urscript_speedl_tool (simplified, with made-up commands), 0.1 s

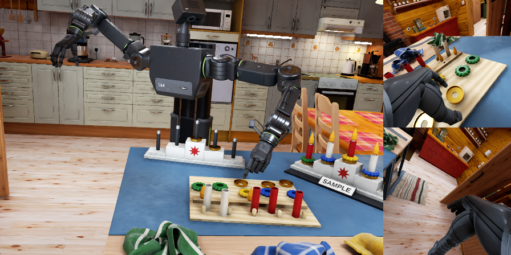R -481 144 1354, 0 100 0, -42 0 -91, 81, tips 13 -10 103, 18 89 104, 3 90 105, -11 90 102, -24 88 86. L 215 431 1051, -35 93 11, 30 0 95, 38, tips 13 -5 104, 12 -74 105, 5 -37 62, -9 -34 56, -18 -33 50. Base. Camera 480, 2 26 96, 100 -7 0

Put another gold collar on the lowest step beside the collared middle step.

right: speedl(in_tool([0.000, 0.000, 0.000, 0.00, 0.00, 0.00]), a=5)
right: rq_move(0)
right: set_thumb([0.000, 0.000, 0.000])
right: set_index([0.000, 0.000, 0.000])
right: set_middle([0.000, 0.000, 0.000])
right: set_ring([0.000, 0.000, 0.000])
right: set_little([0.000, 0.000, 0.000])
left: speedl(in_tool([0.005, -0.030, 0.023, 0.04, 0.05, 0.03]), a=5)
left: rq_move(133)
left: set_thumb([0.000, 0.000, 0.000])
left: set_index([0.000, 0.000, 0.000])
left: set_middle([0.000, 0.000, 0.000])
left: set_ring([0.000, 0.000, 0.000])
left: set_little([0.000, 0.000, 0.000])
set_base([0.000, 0.000, 0.00])
